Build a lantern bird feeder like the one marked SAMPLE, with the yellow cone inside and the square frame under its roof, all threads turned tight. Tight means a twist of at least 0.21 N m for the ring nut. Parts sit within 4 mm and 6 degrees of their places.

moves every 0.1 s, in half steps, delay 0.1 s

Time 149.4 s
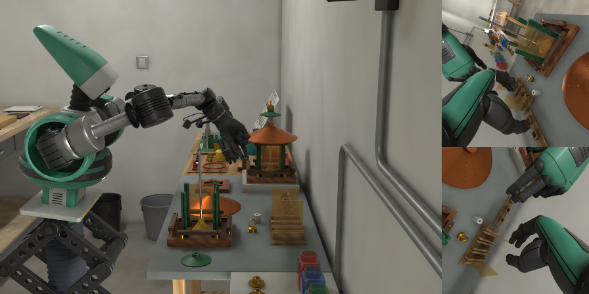C513 R514611690544571445544536582019t515530625i523564626m506564625r490540566l479540560e448560621 L510626727542589481523509597065t515493624i523413626m506413625r490460566l479461559e426577798

R512478392502500498500 L542504403502492496500t500489500i500512500m500512500e561478443
R494480390506494500500 L542506403502494496500t500491500i500512500m500512500e561482437
R480482392508488502500 L542504403502494496500t500491500i500512500m500511500e558480429
R468482393512484504500 L542504403502492496500t500491500i500506500m500506500
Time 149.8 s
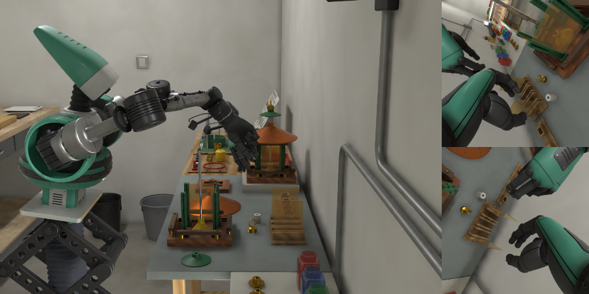C513 R518607667545570445545535582019t515530625i523564626m506564625r490540566l479540560e443559602 L520628706544589486519507598036t515479624i523428626m506428626r490460566l479461559e440573786

R460484393514484504500 L542504403504492496500t500497500i500504500m500504500
R456484395514482504500 L542504403504494496500t500497500
R452486399516478506500e416534404 L542504403502494496500t500497499i500504499m500503499e542494409
R448488401516478508500 L542504405502492496500t500498500i500501500m500501500e536498403
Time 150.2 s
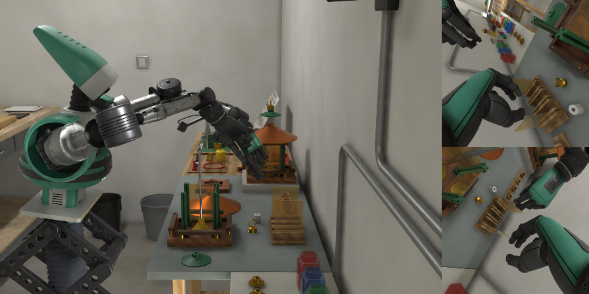C513 R510604644550576458533528590019t515530625i523564626m506564625r490540566l479540560e429565577 L529629685546588490514503599022t515472624i523436626m506436626r490460566l479461559e452571768

R444486401518478508500 L542504405502492496500e530506399
R442488401518476510500 L542506405502494496500m500499500
R440488403518476510500 L542506409502494496500
R438490405520476510500 L532516431502494496500
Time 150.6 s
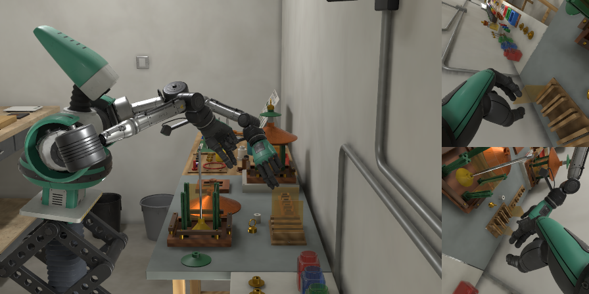C513 R499601623552583478515517597019t515530625i523564626m506564625r490540566l479540560e409574560 L539630665548587494510501600019t515470624i523437626m506436625r490460566l479461559e459572745

R440494409520476510500 L521524456
R448522425516478510500 L510516480500498498500
R461552445512484510500
R479564470508490506500 L502498502
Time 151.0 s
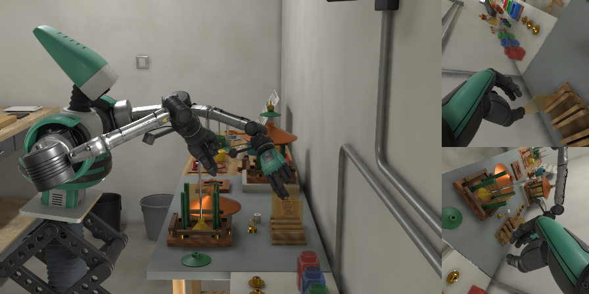C513 R486602605549587498497503600019t515530625i523564626m506564625r490540566l479540560e393583554 L544634653550587497507500600019t515470625i523436626m506436625r490460566l479461559e460578731

R492560488
R498538498
hold
hold
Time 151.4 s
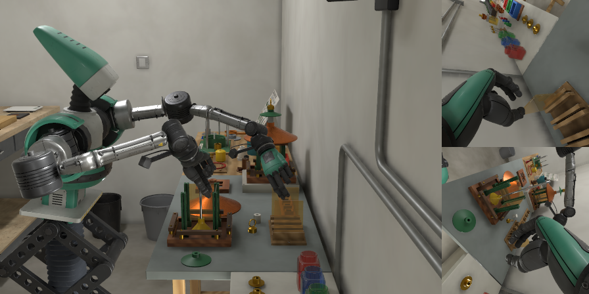C513 R483614601546589504493500600019t515530625i523564626m506564625r490540566l479540560e388586553 L544634654550587497507500600019t515470625i523436626m506436625r490460566l479461559e460578732

hold
L502520502
L502542502
L502548502
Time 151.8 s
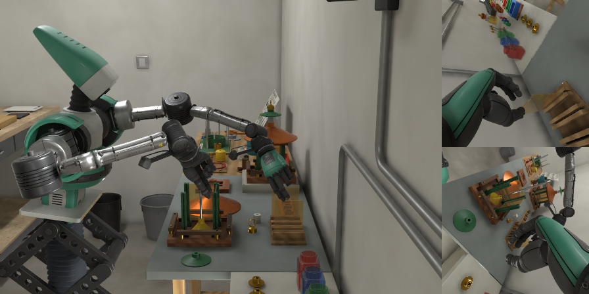C513 R483614601546589503493500600019t515530625i523564626m506564625r490540566l479540560e388586553 L544637654550587497507500600019t515470625i523436626m506436625r490460566l479461559e461579731

L502538502
L500522500
L498506500
L498500500
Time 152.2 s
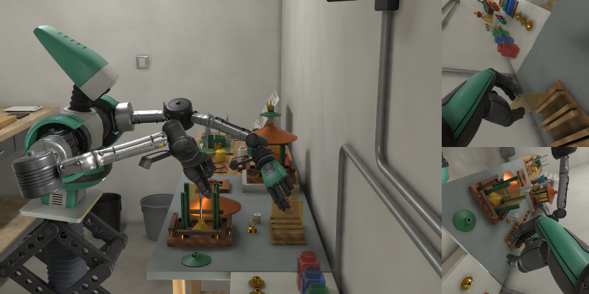C513 R483614601546589503493500600019t515530625i523564626m506564625r490540566l479540560e388586553 L544644654550587497507500600019t515470625i523436626m506436625r490460566l479461559e461584731

Lt500497500i500504500m500502500
Lt500494500i500506500m500505500
Li500506500
Lt500495500i500507500m500505500
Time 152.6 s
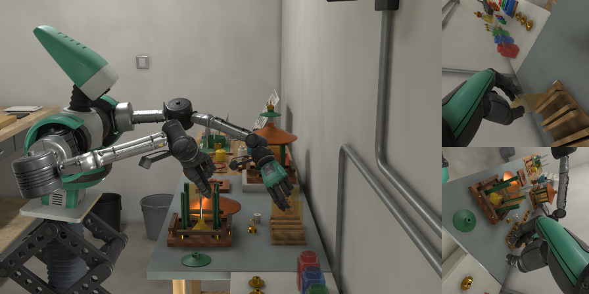C513 R483614601546589503493500600019t515530625i523564626m506564625r490540566l479540560e388586553 L544644654550587497507500600012t515467625i524441626m506439625r490460566l479461559e461584731

Lt500495500i500506500m500505500
Lt500495500i500506499m500505500
Lt500495500i500504499m500505500
Lt500500499i500502499m500505500
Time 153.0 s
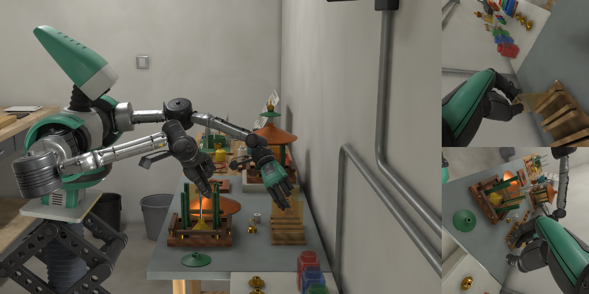C513 R483614601546589503493500600019t515530625i523564626m506564625r490540566l479540560e388586553 L544644654550587497507500600001t515462625i524447626m506445625r490460566l479461559e461584731

Lt500495498i499504499m500501499
Lt500491497i499505498m500501498r500500497l500500498
L500496500
L500474500r500500497l500500497
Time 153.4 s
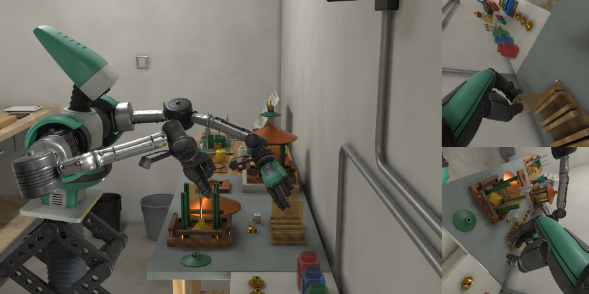C513 R483614601546589503493500600019t515530625i523564626m506564625r490540566l479540560e388586553 L544644654550587497507500600000t515461624i524447626m507446625r490460564l479461558e461584731

L498448500i498506498m499502499r500500497
L496430502r500500497l501499498
L496422502t501493498r500500497l501499498
L490422502e494452504
